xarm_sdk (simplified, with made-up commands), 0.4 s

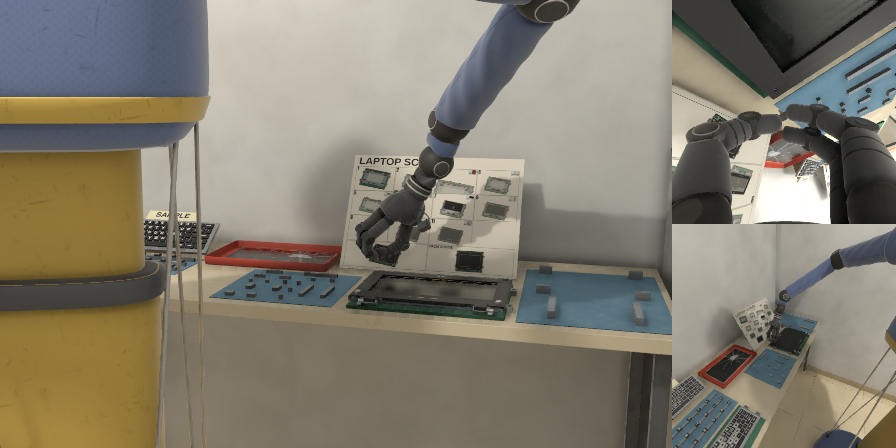R 639 -566 47, 25 49 -83, -52 80 31, 1, tips 0 -14 158, 15 11 160, -15 8 159. Base. Camera -1107 -268 442, 98 -12 -18, -12 -99 0
arm.set_servo_cartesian([638.6, -566.2, 46.8, 159.8, 27.2, -156.2])
arm.set_gripper_position(8)
arm.move_thumb(0.0, -14.2, 158.3)
arm.move_index(15.2, 11.2, 160.3)
arm.move_middle(-15.2, 8.1, 159.4)
base.move(0.0, 0.0, 0.0)

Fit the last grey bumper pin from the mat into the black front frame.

arm.set_servo_cartesian([633.6, -569.6, 43.5, 151.9, 36.0, -160.5])
arm.set_gripper_position(0)
arm.move_thumb(0.0, -13.7, 157.8)
arm.move_index(15.2, 9.5, 159.5)
arm.move_middle(-15.2, 8.0, 159.5)
